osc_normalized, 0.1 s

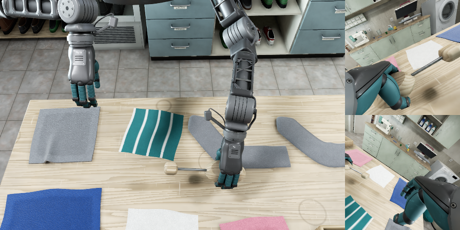R 610 -109 300, 0 0 -100, 100 -8 0, 53, tips 15 13 125, 21 80 125, 4 81 126, -12 81 122. L 761 235 72, -1 -19 -98, -100 1 1, 44, tips 15 -19 123, 21 -77 124, 4 -77 124, -13 -81 121. Base. Camera 1162 93 932, -59 1 -80, 4 100 -2

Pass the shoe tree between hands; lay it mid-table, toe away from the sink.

[0.000, 0.000, 0.000, 0.000, 0.000, 0.000, -0.09, 0.000, 0.000, 0.000, 0.000, 0.000, 0.000, 0.000, 0.000, 0.000, 0.000, 0.000, 0.000, 0.010, 0.031, -0.041, 0.112, -0.002, 0.000, 0.40, 0.000, 0.000, 0.000, 0.000, 0.000, 0.000, 0.000, 0.000, 0.000, 0.000, 0.000, 0.000, 0.000, 0.000, 0.000]
